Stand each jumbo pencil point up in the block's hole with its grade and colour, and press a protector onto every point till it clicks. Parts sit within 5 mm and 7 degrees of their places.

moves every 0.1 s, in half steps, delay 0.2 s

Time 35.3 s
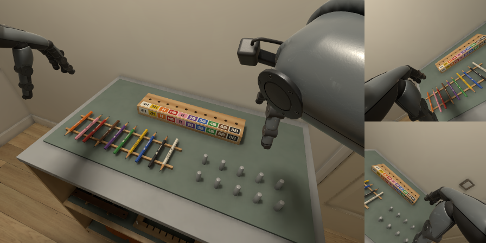C544 R542557316500600500529500596096t517487622i529606624m506607625r482607621e556514203 L424563349500600500472500404096t517513622i529394623m506393625r482393621e346570307

hold
B501500495
B505500483
B509500466
R504502501 B513499451
L507502503 B516499439
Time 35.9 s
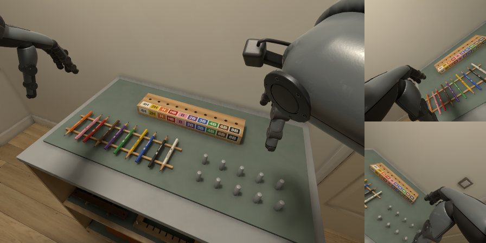C544 R546557312500600500533500594096t517487622i529606624m506607625r482607621e556514199 L430563351501600501468501405096t517513622i529394623m506393625r482393621e350570313

R506502497 L506500499 B518499433
B519499431
B519499432
B517499437
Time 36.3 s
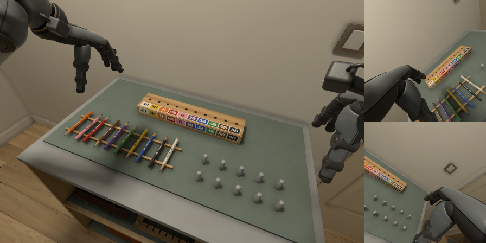C544 R566557295500600500551500586096t517487622i529606623m506607625r482607621e553513182 L460563357500600500450500413096t517513622i529394623m506393625r482393621e374570335

B515499446
B511499460
R496498501 B507500476
B503500492
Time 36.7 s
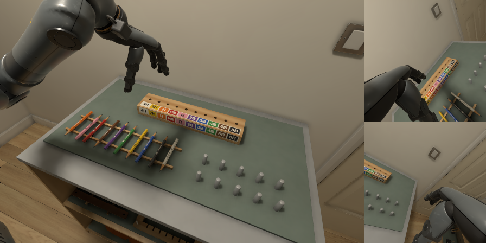C544 R580557278500600500565500576096t517487622i529606623m506607625r482607621e547513169 L485563356500600500436500423096t517513622i529394623m506393625r482393621e397570350

R494496503 L492498501
R496498503
hold
hold
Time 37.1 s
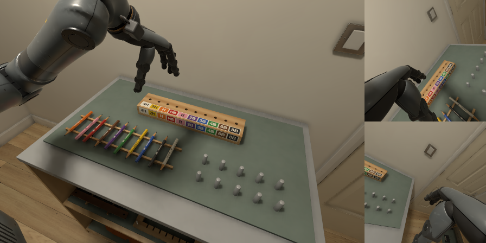C544 R581557277500600500566500575096t517487622i529606623m506607625r482607621e548514169 L486563357501600500435500424096t517513622i529394623m506393625r482393621e398570351

L502500500
hold
hold
hold
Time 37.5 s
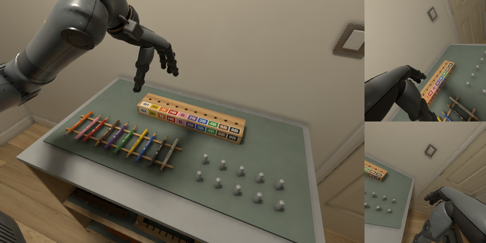C544 R581557277500600500566500575096t517487622i529606623m506607625r482607621e548514169 L487563357500600500435500424096t517513622i529394623m506393625r482393621e398570351

Lr500502501
Lr502525501
Lr505554485
Lr505560459
Lr503541447
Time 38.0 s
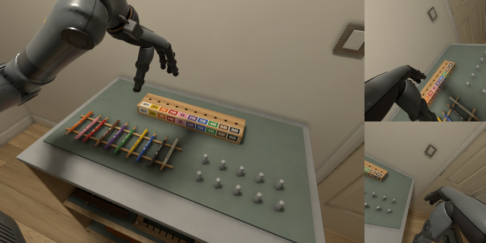C544 R581557277500600500566500575096t517487622i529606624m506607625r482607621e548514169 L487563357500600500435500424096t517513622i529394623m506393625r483407623e398570351

hold
hold
Lr500500494
R500500502 Lt500497501i500503501m500503500
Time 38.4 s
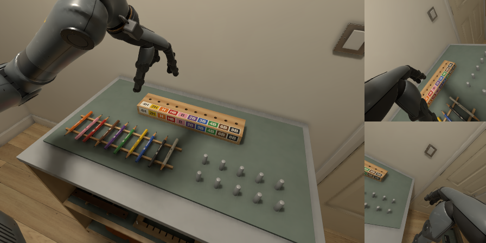C544 R581557277500600500566500575096t517487622i529606624m506607625r482607621e548514169 L487563357501600500435500424096t517513622i529394623m506393625r487460570e398570351

R504500510500494500500 Lt500492502i499508501m500509500e494494501
R507500519500486500500 L500498500t500488502i499511501m500512500e490486504
R514500536500474500500 L500498500t500490501i499512500m500512500e492488503
R520500550500466500500 Lt500489500i499511500m500512500
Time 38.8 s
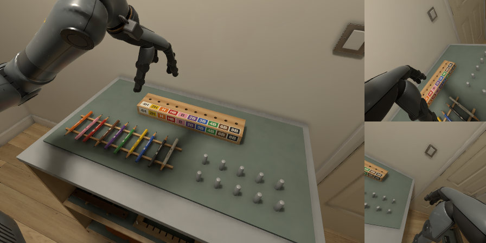C544 R581557278500600500563500577096t517487622i529606623m506607625r482607621e550516170 L487563356501600500435500424092t517508623i528400625m506399625r487460567e397568351

R523502555500462500500 Lt500490500i499512500m500512500
R522502551500464500500 Lt500490500i499512500m500512500
R516500538500474500500 Lt500489500i499511500m500512500
R507500521502484500500 Lt500490500i499512500m500512500
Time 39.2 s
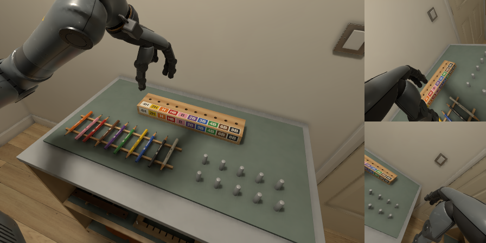C544 R585557289500600500541500591096t517487622i529606623m506607625r482607621e562529181 L487563357500600500435501424064t517495624i527415625m506414625r487460567e397568351

R503498508 Lt500491500i499512500m500512500
Lt500491500i499512500m500512500
Lt500490500i499506500m500505500
Lt500489500i500504500m500505500
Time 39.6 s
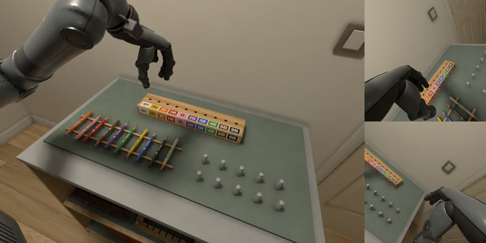C544 R587557294500600500531500595096t517487622i529606623m506607625r482607621e564532184 L487563357501600500435501424038t517483624i526429625m506428625r487460567e397568351

Lt500494499i500504499m500504499
Lt500499500i500501500m500502500
L500502500500502500500t500497499i500501499m500501499
L502510500497508505500t501488497i500505499m500505498r500500498
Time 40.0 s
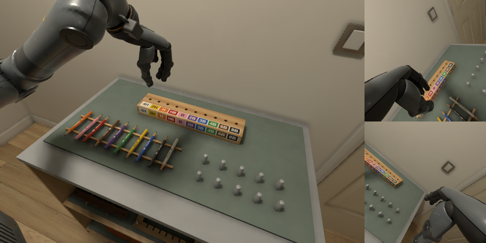C544 R587557294500600501531500595096t517487622i529606623m506607625r482607621e564532184 L487563357500600500435500424021t517473624i525436624m506435624r487460567e397568351

L502524502493516507500t500498500i500499500m500501500r500499500e501516494
L505536503491526509500m500498501r500500501e500526490
L503548504489536510500r500500501e498534484
L503558504485544510500e497538482
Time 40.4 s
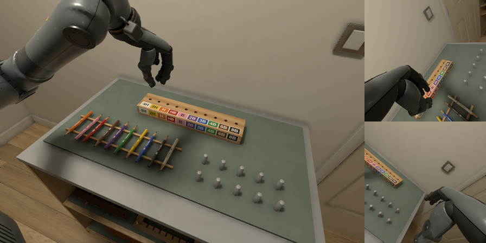C544 R587557293500600501532499595096t517487622i529606623m506607625r482607621e564532184 L487567357497600497429495430013t518467623i525437624m506438624r487459566e397571350

L503568504483550509500e497542478
L504574501482554503500e494546475
L504578499483556495500e493550469
L502582500484556488500e492550463
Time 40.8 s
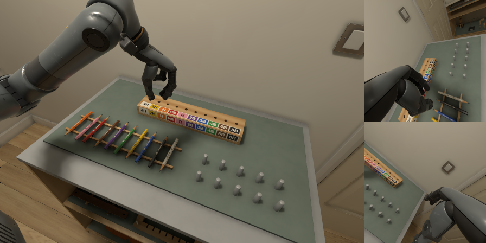C544 R587557293500600501532500595096t517487622i529606623m506607625r482607621e564532184 L487580357487598489410483460020t517471624i525435624m506435625r487460567e396580345

R498500500 L500582498485554482500e490548461
L499582496486550478500e490546459
L499580496488544474500e492544459
L500572498491536469500
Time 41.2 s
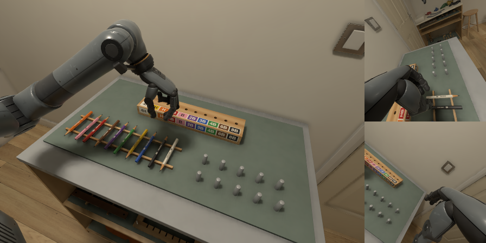C544 R587557293500600501532499595096t517487622i529606623m506607625r482607621e564532184 L488598356490598482400491502020t517471624i525435624m506435625r487460567e394591337

L499566496495530468500
L499556496498522472500
L499548496498516476500
L497538496499512480500
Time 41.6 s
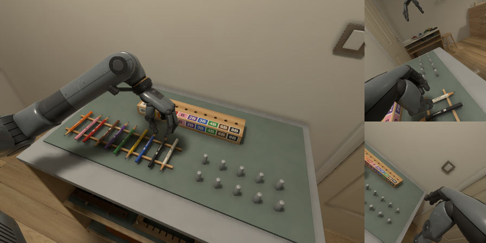C544 R587557294500600501532500595096t517487622i529606623m506607625r482607621e564532184 L488614355507597476405513528020t517471624i525435624m506435625r487460567e392598329

L498524498500506486500
L500512500
hold
L500500498500502500500
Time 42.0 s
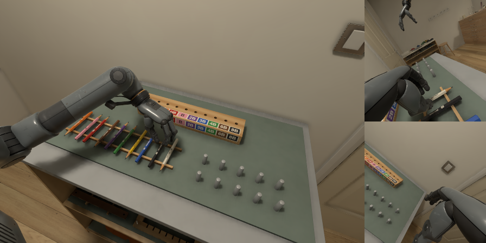C544 R587557294500600501532500595096t517487622i529606623m506607625r482607621e564532184 L488621355518595475410526534020t517471624i525435624m506435625r487460567e391601325

hold
hold
L496508503
L491518505
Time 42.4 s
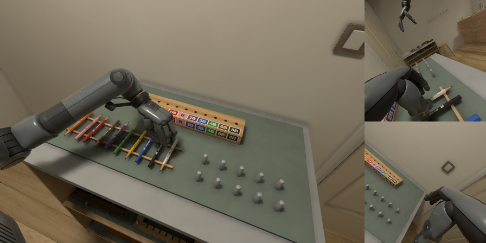C544 R587557293500600501532500595096t517487622i529606623m506607625r482607621e564532184 L489621355518595475410526535020t517471624i525435624m506435625r487460567e391601325

L487530508
L487538508
L491538505
L494534503
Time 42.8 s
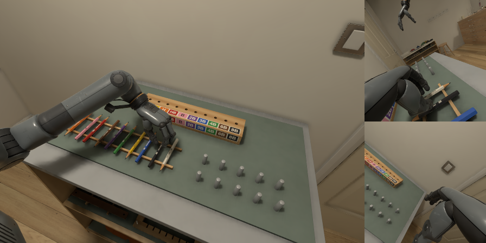C544 R587557293500600501532500595096t517487622i529606623m506607625r482607621e564532184 L487626356517595475410526535020t517471624i525435624m506435625r487460567e390601323

L498524502
L498514500
L500504500
hold
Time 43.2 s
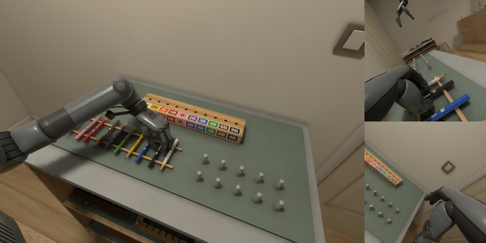C544 R587557293500600501532500595096t517487622i529606623m506607625r482607621e564532184 L485633357517595475410526535020t517471624i525435624m506435625r487460567e390602322

L500500500
hold
Lt500497500i500502500m500503500
Lt500494500i500504500m500505500
Lm500505500
Lt500495500i500504500m500505500
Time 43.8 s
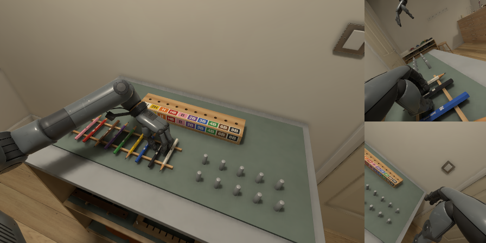C544 R587557293500600501532500595096t517487622i529606623m506607625r482607621e564532184 L485633357517595475410526535018t517470624i525436624m506436625r487460567e390602322

Lt500495500i500504500m500505500
Lt500495500i500504500m500505500
Lt500499500i500501500m500501500
Lt500495498i500501499m500502498
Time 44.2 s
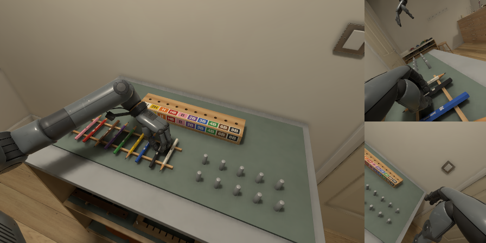C544 R587557293500600501532500595096t517487622i529606623m506607625r482607621e564532184 L485633357517595475410526535008t517465624i525440625m506441625r487460567e390602322

Lt501491496i500503498m500504497r500500497
Lt501488496i500505498m500506497
L500498500t501490497r500500497
L500492500r500500497
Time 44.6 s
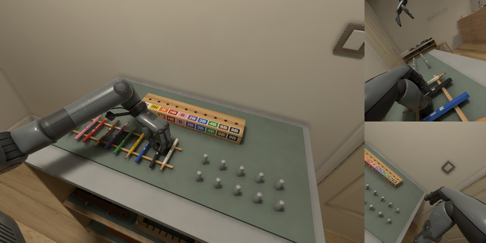C544 R587557294500600501532500595096t517487622i529606623m506607625r482607621e564532184 L485633357517595475410526535006t517463623i525440624m506441624r487460565e390602322

L504484501502500498500r500500497
L515472504509500495500r500500497
L530458508519500491500
L551448514532502485500r500500497
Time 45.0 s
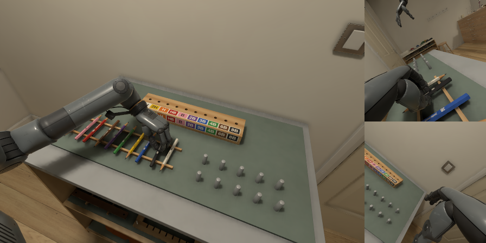C544 R587557294500600501532500595096t517487622i529606623m506607625r482607621e564532184 L486631357518595476410526535006t517463623i525440624m506442624r487460561e391602323

L570444520543504479500
L584440521551504476500
L589442525555506473500r500499498
L591448526556506471500
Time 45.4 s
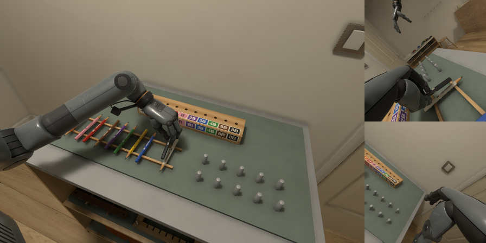C544 R587557293500600501532500595096t517487622i529606623m506607625r482607621e564532184 L499619362530595501414526544006t517463623i525440624m506442624r487460558e396601326

L591454528558504471500
L593462528558504471500r500498499
L593472528558506471500e550510494
L593482528558506469500
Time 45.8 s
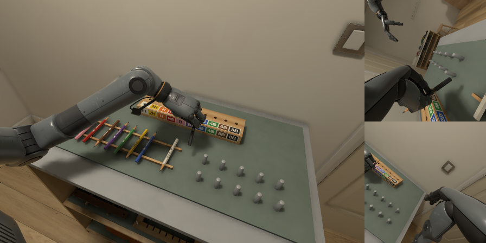C544 R587557293500600501532500595096t517487622i529606623m506607625r482607621e564532184 L520608369549579538422521558006t517463623i525440624m506442624r487459557e406601329

L594490530558504469500
L590496533555504473500
L584500532549504476500
L572504531539502480500
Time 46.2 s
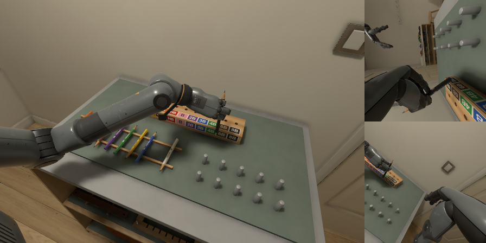C544 R587557293500600501532500595096t517487622i529606623m506607625r482607621e564532184 L541603376565544562428510569006t517463623i525440624m506442624r486457556e417602328

L557510528528502486500
L534512521
L515512516504500497500
L505508507
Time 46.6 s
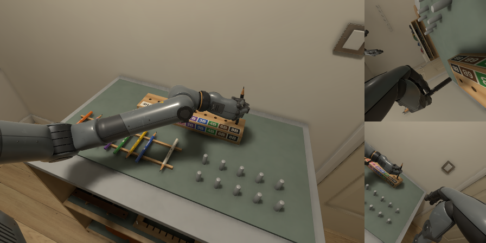C544 R587557293500600501532500595096t517487622i529606623m506607625r482607621e564532184 L556602382570519569430500572006t517463623i525440624m506441625r486457556e425598332

L501504504
L500500500
hold
L500500500502500502500
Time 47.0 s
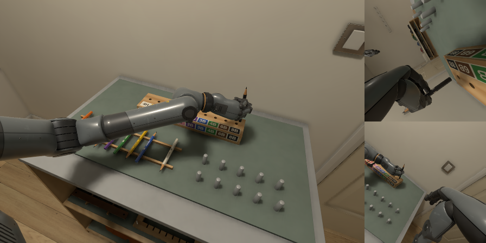C544 R587557293500600501532500595096t517487622i529606623m506607625r482607621e564532184 L557603384570518569430500572006t517463623i525440624m506442625r486457556e426597333

L498504500508500511500
L498508500511500517500
L498510500508500513500
L500512500
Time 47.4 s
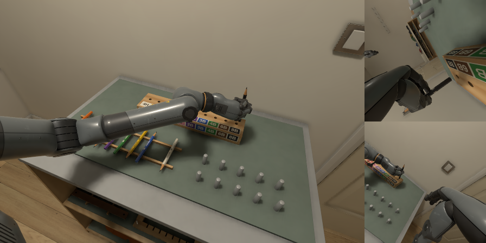C544 R587557294500600501532500595096t517487622i529606623m506607625r482607621e564532184 L557604384570519569430494571006t517463623i525440624m506442625r486457556e427597333

L500510500
L500510500
L498512500e503506493
L500512500
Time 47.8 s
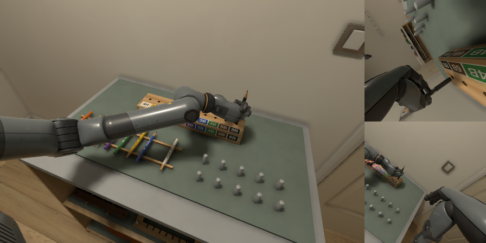C544 R587557294500600501532500595096t517487622i529606623m506607625r482607621e564532184 L557606384569520570431489571006t517463623i525440624m506442625r486457556e427597332

L500512500
L500510500
L498510500t500492498
L500512500
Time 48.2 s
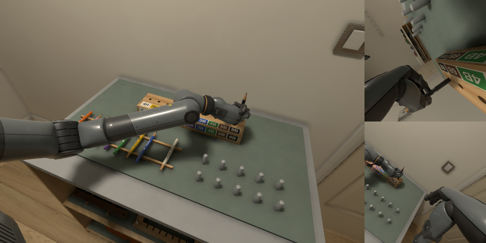C544 R587557293500600501532500595096t517487622i529606623m506607625r482607621e564532184 L557609384569520570431489571006t517463623i525440624m506442624r486457556e427598332

L500512500
L500510498
L500512500
L500512500
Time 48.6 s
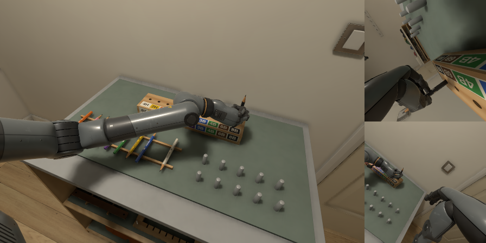C544 R587557293500600501532500595096t517487622i529606623m506607625r482607621e564532184 L557611384569520570431490571006t517463624i525440624m506442624r486457556e427598331

L500510500
L498510500
L498510500
L500512500
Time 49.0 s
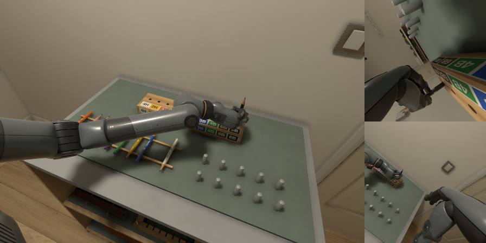C544 R587557293500600501532500595096t517487622i529606623m506607625r482607621e564532184 L557614384569520570431489571006t517463624i525440624m506442624r486457556e427598332

L500510500
hold
hold
hold
